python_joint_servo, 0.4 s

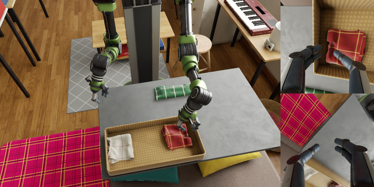R joints 12 -5 129 -17 -87 -157, 462 -331 124, 0 0 -100, -77 64 0, 38, tips 0 -28 145, 12 27 147, -12 27 147. L joints -6 37 66 31 -91 96, 729 116 93, 14 14 -98, -1 -99 -15, 31, tips 0 25 146, 12 -23 147, -12 -23 147. Torso joints 606. Base. Camera 1277 -170 1115, -63 5 -78, 15 99 -5
right.servo_j([0.212, -0.086, 2.258, -0.298, -1.516, -2.740])
right.gripper.move(0.038)
right.move_thumb(0.000, -0.028, 0.145)
right.move_index(0.012, 0.027, 0.147)
right.move_middle(-0.012, 0.027, 0.147)
left.servo_j([-0.111, 0.650, 1.154, 0.536, -1.596, 1.679])
left.gripper.move(0.031)
left.move_thumb(0.000, 0.025, 0.146)
left.move_index(0.012, -0.023, 0.147)
left.move_middle(-0.012, -0.023, 0.147)
torso.move(0.606)
base.move(0.000, 0.000, 0.000)

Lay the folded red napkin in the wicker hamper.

right.servo_j([0.160, -0.083, 2.249, -0.314, -1.517, -2.718])
right.gripper.move(0.055)
right.move_thumb(0.000, -0.041, 0.145)
right.move_index(0.012, 0.040, 0.147)
right.move_middle(-0.012, 0.040, 0.147)
left.servo_j([-0.124, 0.497, 1.349, 0.410, -1.554, 0.914])
left.gripper.move(0.101)
left.move_thumb(0.000, 0.059, 0.146)
left.move_index(0.012, -0.060, 0.147)
left.move_middle(-0.012, -0.059, 0.147)
